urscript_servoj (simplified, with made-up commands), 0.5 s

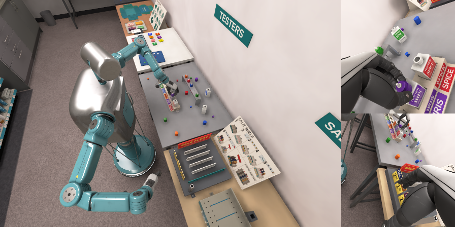R joints 124 116 -114 108 113 -81 -67, 280 -484 188, 0 0 -100, 51 86 0, 96, tips 15 -12 123, 21 106 124, 4 106 125. L joints 92 61 -113 121 37 -49 68, 460 234 96, 0 1 -100, -96 27 0, 19, tips 21 -28 124, 24 -65 126, 6 -61 125. Torso joints 341. Base. Camera 380 -660 1114, 3 56 -83, 100 -9 -2
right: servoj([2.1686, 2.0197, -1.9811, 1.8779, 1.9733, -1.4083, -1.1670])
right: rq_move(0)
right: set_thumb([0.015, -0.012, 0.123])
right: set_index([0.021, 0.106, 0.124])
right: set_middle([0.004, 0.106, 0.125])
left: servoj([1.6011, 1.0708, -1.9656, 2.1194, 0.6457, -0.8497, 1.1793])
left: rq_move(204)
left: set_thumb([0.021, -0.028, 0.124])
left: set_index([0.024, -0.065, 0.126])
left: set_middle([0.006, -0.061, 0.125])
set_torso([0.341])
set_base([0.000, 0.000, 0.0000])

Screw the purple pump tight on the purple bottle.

left: servoj([1.7009, 1.1088, -1.9258, 2.1314, 0.8058, -0.8997, 1.0902])
left: rq_move(170)
left: set_thumb([0.018, -0.020, 0.124])
left: set_index([0.024, -0.073, 0.126])
left: set_middle([0.006, -0.071, 0.125])
set_base([0.000, 0.000, -0.0001])
